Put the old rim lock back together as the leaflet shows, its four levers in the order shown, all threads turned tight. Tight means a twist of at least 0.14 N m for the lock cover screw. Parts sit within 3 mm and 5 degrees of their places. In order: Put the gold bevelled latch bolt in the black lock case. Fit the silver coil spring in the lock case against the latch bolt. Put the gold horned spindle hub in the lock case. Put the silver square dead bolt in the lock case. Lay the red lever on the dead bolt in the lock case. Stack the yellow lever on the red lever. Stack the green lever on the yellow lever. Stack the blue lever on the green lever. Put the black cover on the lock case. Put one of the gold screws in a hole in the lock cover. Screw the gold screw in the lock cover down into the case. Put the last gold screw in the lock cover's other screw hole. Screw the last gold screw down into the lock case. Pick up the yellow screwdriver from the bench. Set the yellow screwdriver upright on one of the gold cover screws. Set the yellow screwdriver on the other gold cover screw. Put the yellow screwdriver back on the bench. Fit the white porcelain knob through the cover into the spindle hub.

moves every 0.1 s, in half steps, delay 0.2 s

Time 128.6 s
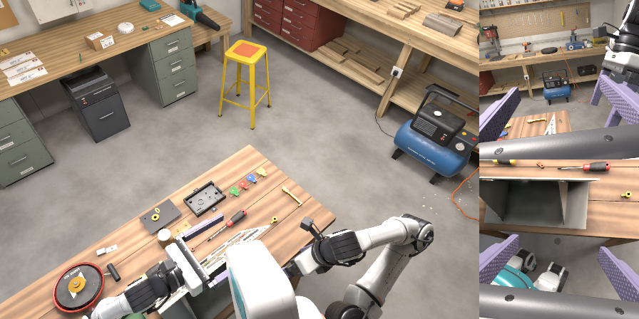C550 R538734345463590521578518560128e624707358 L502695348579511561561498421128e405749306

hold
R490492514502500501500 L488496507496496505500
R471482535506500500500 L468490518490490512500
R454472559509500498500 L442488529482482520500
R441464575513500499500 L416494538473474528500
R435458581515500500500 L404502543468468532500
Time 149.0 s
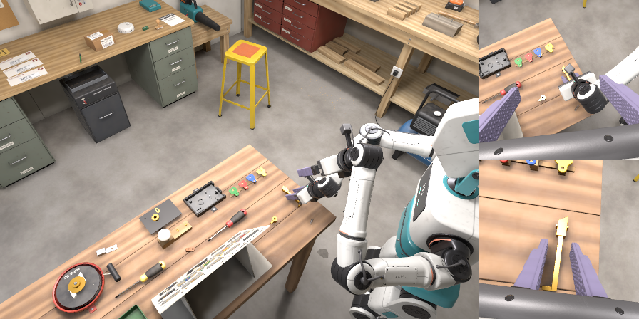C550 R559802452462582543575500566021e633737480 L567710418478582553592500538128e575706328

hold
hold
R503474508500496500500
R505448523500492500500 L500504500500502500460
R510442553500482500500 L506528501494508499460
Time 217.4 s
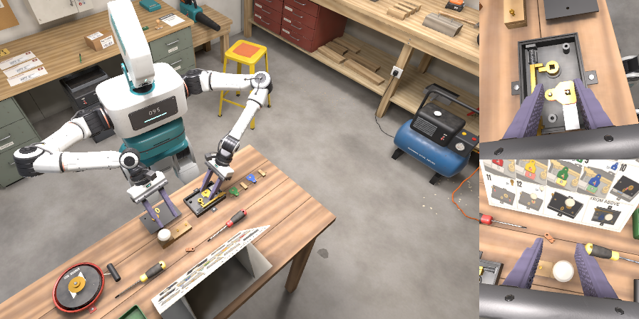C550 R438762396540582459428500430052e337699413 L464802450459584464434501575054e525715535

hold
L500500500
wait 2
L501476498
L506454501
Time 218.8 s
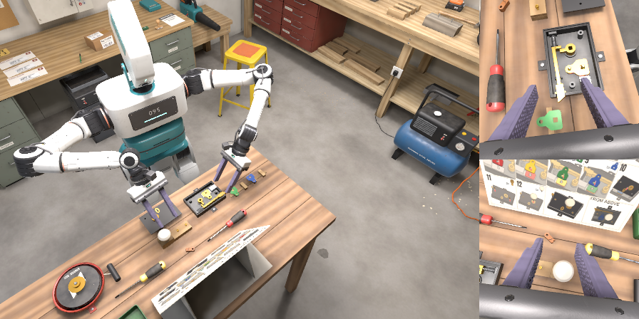C550 R438762396540582459428500430052e337699413 L486788453459584464435500576070e527715550

L521518503
hold
hold
hold
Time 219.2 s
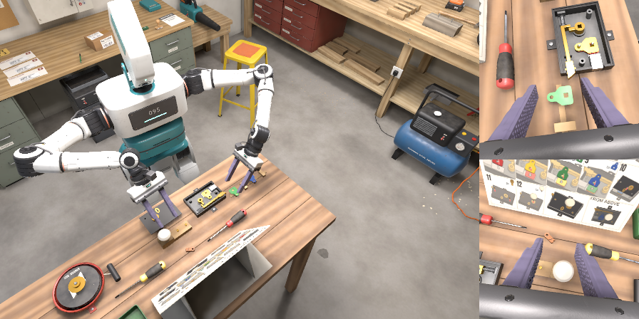C550 R438762396540582459428500430052e337699413 L495791454459584464435500576070e527717552

hold
L500514496499498502500
L501526494501498503500
L500532496
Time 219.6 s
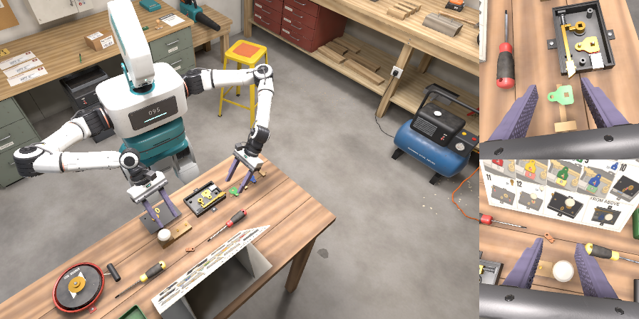C550 R438762396540582459428500430052e337699413 L495791454459584464435500576070e527717551

L499532497
L500532500
L500526500
L500516500
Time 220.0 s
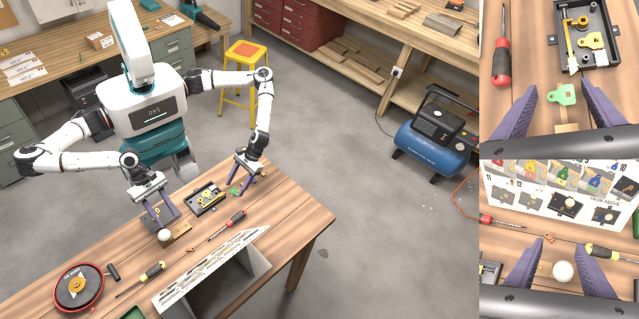C550 R438762396540582459428500430052e337699413 L495798453458583464434499575070e528720549

hold
L500500500
L500500500500500500468
hold
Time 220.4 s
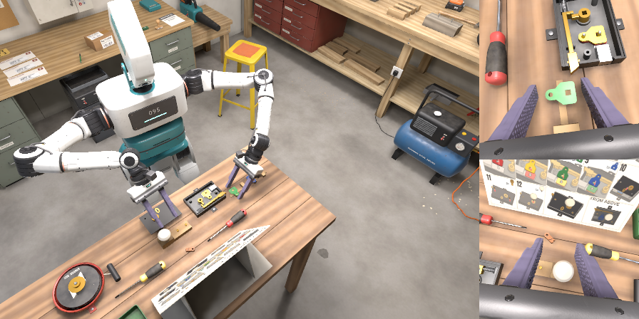C550 R438762396540582459428500430052e337699413 L495801453458583464434499575070e528721549

hold
hold
hold
hold
hold
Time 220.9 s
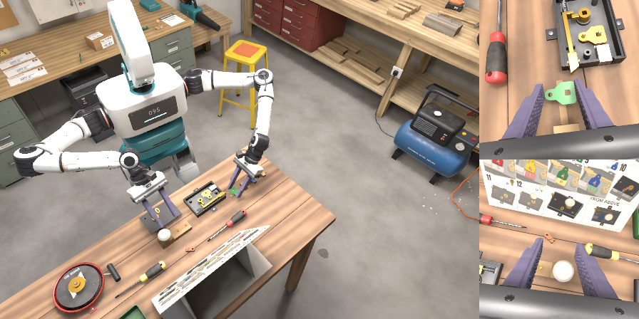C550 R438762396540582459428500430052e337699413 L495801453458583464434499575048e528721549

hold
L491474500
L476450498
L444454494e497468494
L411474492
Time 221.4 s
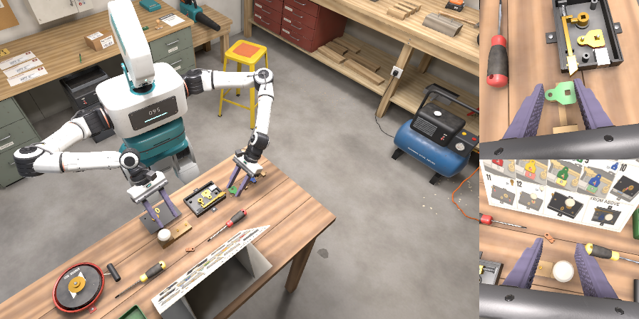C550 R438762396540582459428500430052e337699413 L491794453458583464434500575048e528719550

L397492488498500499500
L398508489
L419526494
L446534495
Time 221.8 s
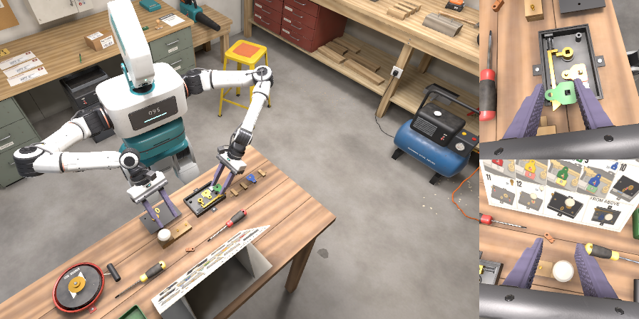C550 R438762396540582459428500430052e337699413 L472793451459584464434500575048e526714542

L472524496
L491510500
hold
hold
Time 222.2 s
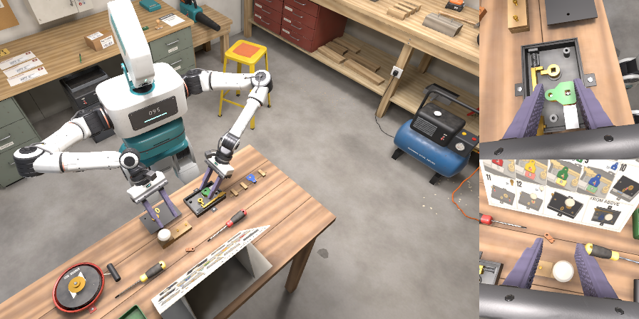C550 R438762396540582459428500430052e337699413 L464798450459583463434500575048e525714537

L503498499498502499500
L503500499e501494503
L502510501e499498497
L500520500
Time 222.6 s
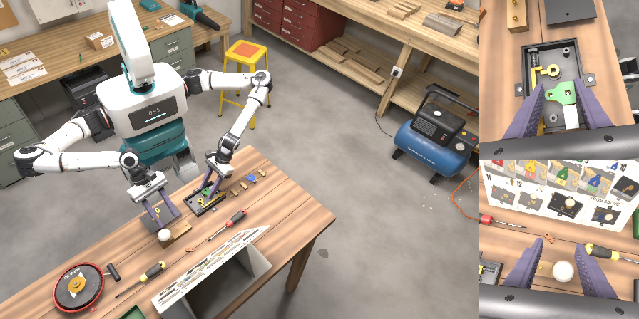C550 R438762396540582459428500430052e337699413 L464798450459583463435501576048e525714537

L499516502
hold
L502500501
hold
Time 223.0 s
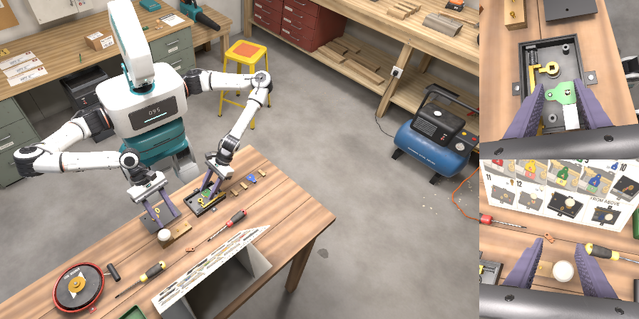C550 R438762396540582459428500430052e337699413 L464801451459583463435501576048e525715536

L500500500500500500510
L500500500500500500503
hold
hold
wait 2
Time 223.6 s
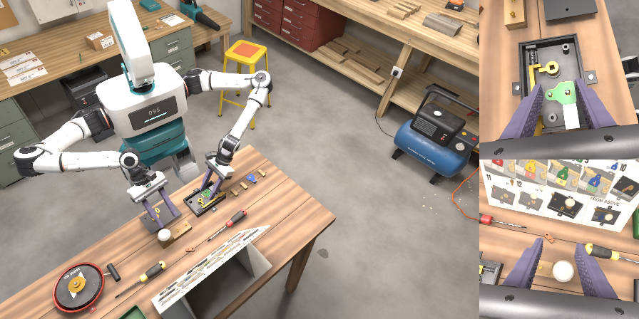C550 R438762396540582459428500430052e337699413 L465801450459583463435501576051e525715536

hold
L506472501
L517446507
L546444521
L575460535500502500519
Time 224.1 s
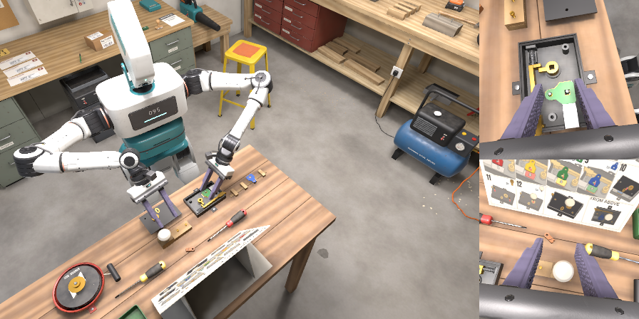C550 R438762396540582459428500430052e337699413 L466797451459583463435501576051e526713539

L592474540
L598484543502500501500e502510570
L598490543
L598494543
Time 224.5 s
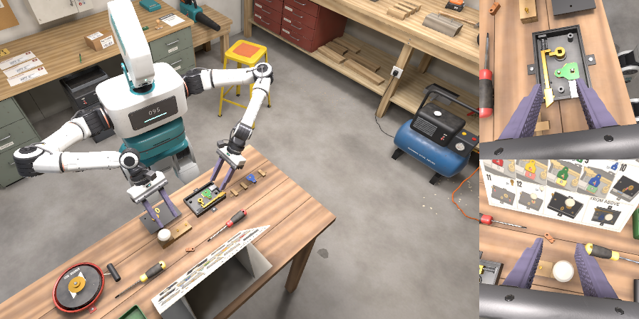C550 R438762396540582459428500430052e337699413 L482789458458583463435501576070e527715556

L598498543503500499500
L594502541
L579514535
L559524526
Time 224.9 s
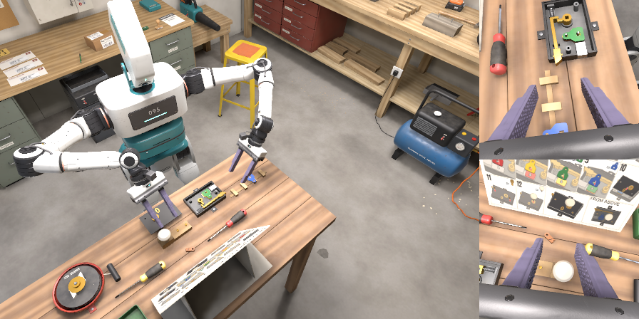C550 R438762396540582459428500430052e337699413 L504787467458583464435500576070e526718567

L532518513
hold
hold
hold
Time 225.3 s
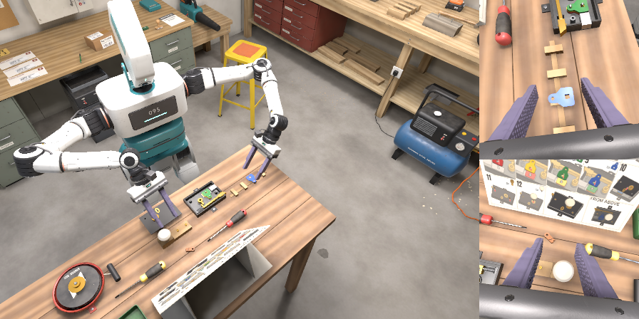C550 R438762396540582459428500430052e337699413 L514791472458583464435500576070e526720569

hold
L500514500501500498500
L499526497
L499532497e502502488
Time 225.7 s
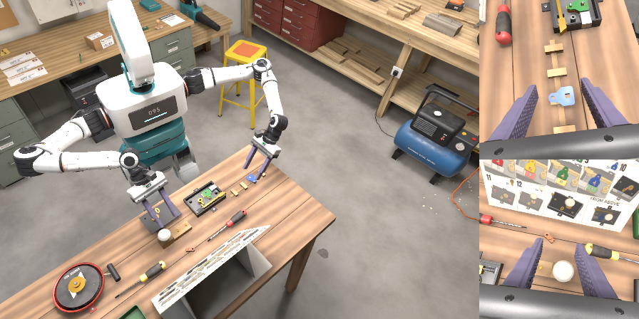C550 R438762396540582459428500430052e337699413 L514791472459584464435500576070e526720568

L501532498e501502494
L500530500e501504494
L499528502
L500516500
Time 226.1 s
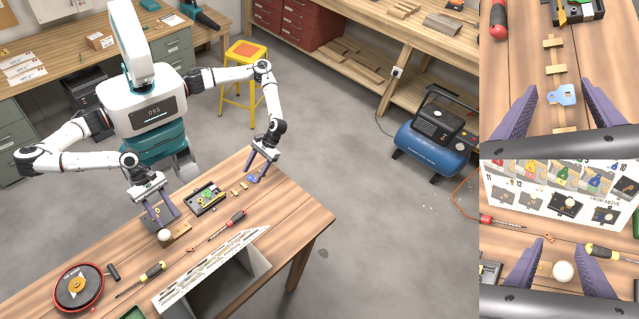C550 R438762396540582459428500430052e337699413 L514798472459584465435500576070e527721566

hold
hold
L500500500500500500468
hold
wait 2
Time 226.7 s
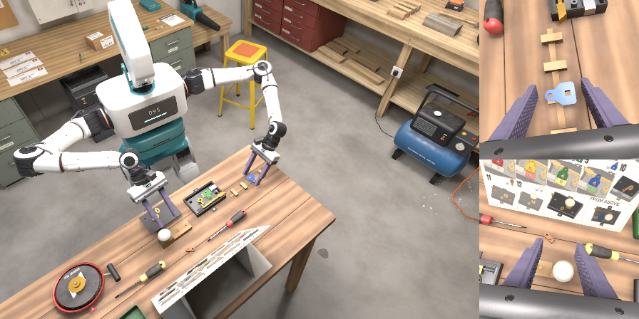C550 R438762396540582459428500430052e337699413 L514801472459584465435500576070e527722566

hold
hold
hold
hold
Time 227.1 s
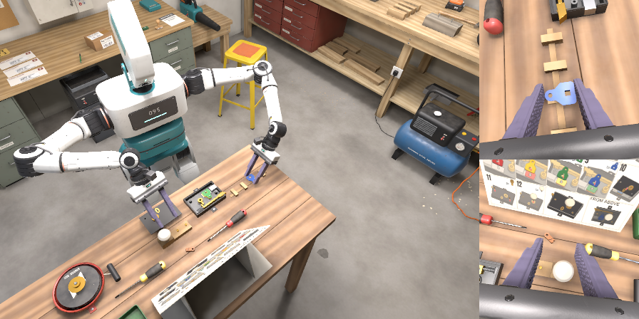C550 R438762396540582459428500430052e337699413 L514801472459584465435500576048e527722566

L490476497500500500490
L476456489
L447458475
L419472464
L406484459
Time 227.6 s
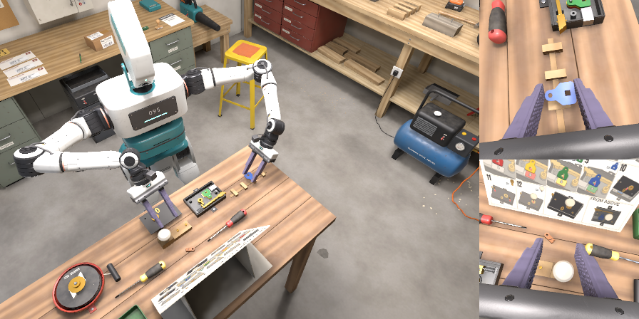C550 R438762396540582459428500430052e337699413 L508794469459584465435500576048e527720566

L402492457e503480454
L402498457e502478444
L404502458e499482436
L403508460e496482429
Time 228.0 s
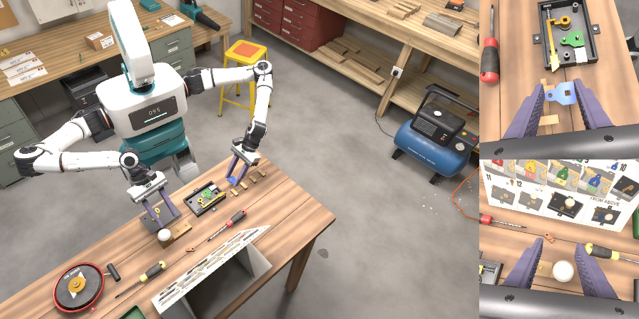C550 R438762396540582459428500430052e337699413 L484792459459584465435500576048e527716555

L408512460499498502500
L424524467
L446532477
L474522490
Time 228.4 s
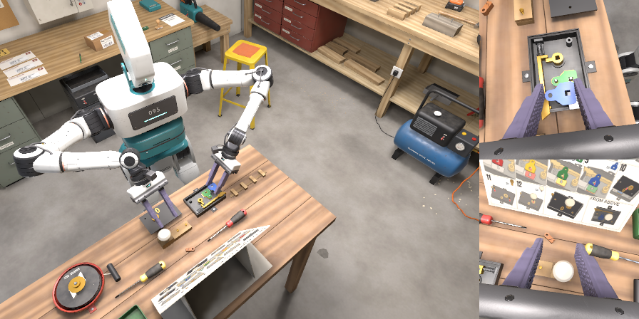C550 R438762396540582459428500430052e337699413 L468795452459584465434500575048e526712539

hold
L500500500
hold
hold
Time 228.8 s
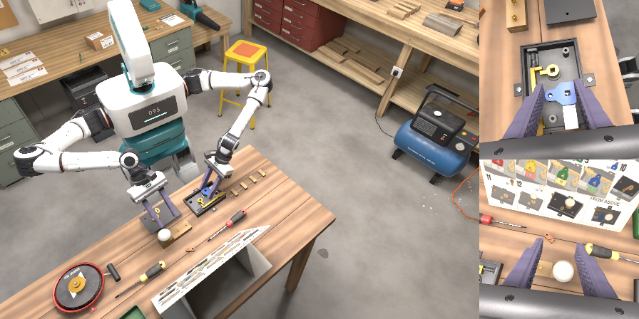C550 R438762396540582459428500430052e337699413 L464798450459584464434500575048e525713536

hold
L503502499501502498500
L503508499
L500512500
L500510500
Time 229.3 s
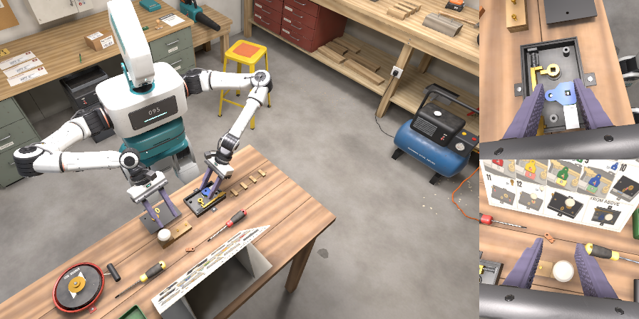C550 R438762396540582459428500430052e337699413 L464799450459584465435500576048e525713535

hold
hold
L500500500500500500510
L500500500500500500503
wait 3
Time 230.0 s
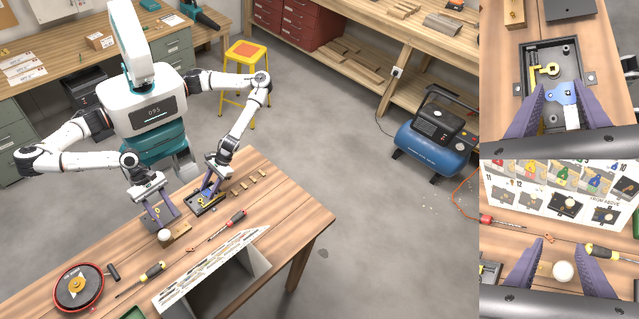C550 R438762396540582459428500430052e337699413 L464800450459584465435500576048e525714535

hold
hold
R486512513502508501504 L505472498500498500500
R471528527502516501500 L514442496500492500500
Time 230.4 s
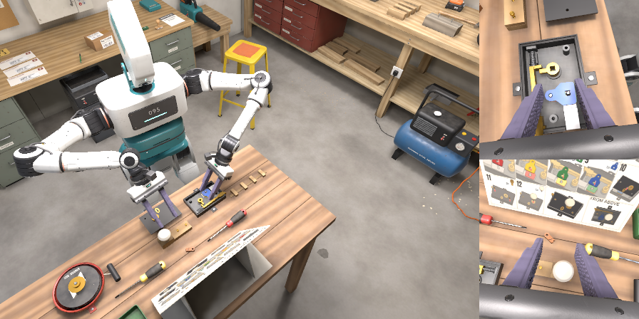C550 R438762396540582459428500431052e337699413 L464800450459584465435500576051e525714535

R457540540503524504500e506496501 L533426491500480500500e498462533
R449548547504530505500e516494500 L553426483497470501500e497462542
R447552551505534503500e521500496 L565432481499464502500e497468542
R449554552505534503500e526504494 L565440481499462502500e498474533
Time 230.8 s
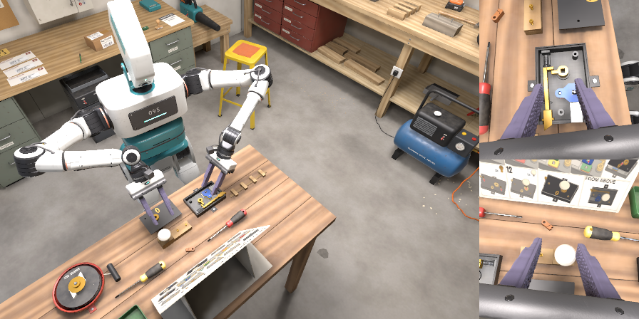C550 R430770404531584455418500443056e338699413 L471786448464584459425501566051e525707542

R448558549505532503500e533510493 L565444481497464501500e497476530
R451560546505530503500e535514490 L568446481497464501500e494476527
R461556538505524503500 L568448481497462501500
R472548526503516502500 L565452481497462501500
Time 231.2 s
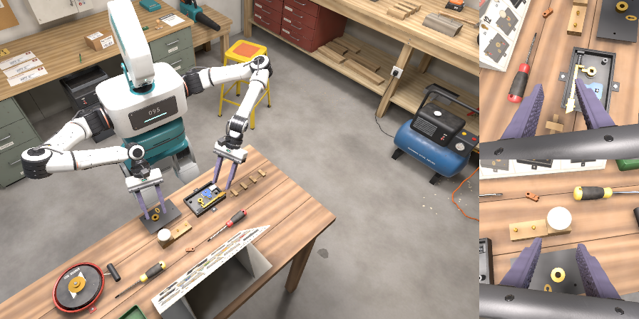C550 R419783414519585452406500465056e344701411 L486773444476583449410500543051e524702548

R485528515502508501500 L559456485497466501500
L548462488498474499500
L529478493500486500500
L509492496500494500500
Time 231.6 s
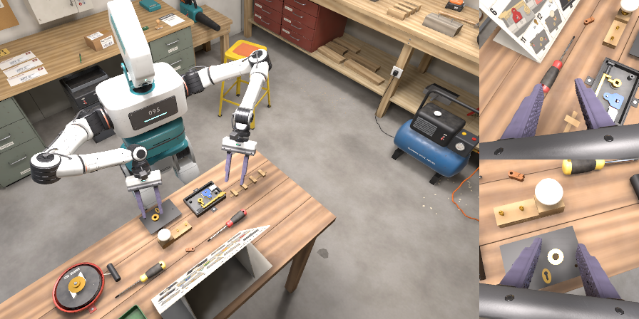C550 R415789418514586451404500472056e348704410 L499763441489582444402500519051e523698551

hold
hold
hold
hold
